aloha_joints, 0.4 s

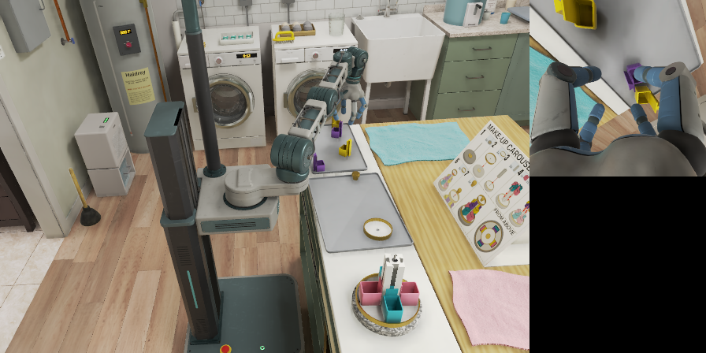R joints 0 -60 67 16 25 99 -62, 499 448 118, -7 2 -100, -13 99 3, 74, tips 0 -46 158, 47 0 158, 0 46 158, -46 0 157. Torso joints 583. Base. Camera 147 -1126 961, -1 81 -59, 100 -3 -5
[0.002, -1.053, 1.161, 0.271, 0.437, 1.735, -1.086, 0.46, 0.000, -0.046, 0.158, 0.047, 0.000, 0.158, 0.000, 0.046, 0.158, -0.046, 0.000, 0.157, 0.583, 0.000, 0.000, 0.000]

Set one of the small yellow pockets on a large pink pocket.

[-0.508, -0.492, 1.219, 0.209, 0.461, 1.724, -1.221, 0.46, 0.000, -0.046, 0.158, 0.047, 0.000, 0.158, 0.000, 0.046, 0.157, -0.046, 0.000, 0.157, 0.582, 0.000, 0.000, 0.000]
